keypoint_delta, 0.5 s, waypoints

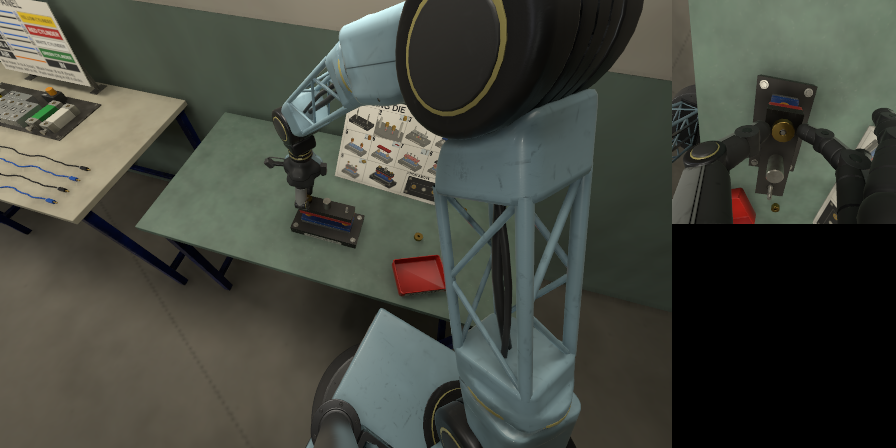R -89 676 500, 0 100 0, 16 0 99, 33, tips 0 -30 176, 30 111 167, 0 27 178, -30 106 171. Camera 821, 0 86 51, 100 0 0

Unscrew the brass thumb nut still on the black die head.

R500500500465499531534499467t500503500i500514489m500496500r500519486
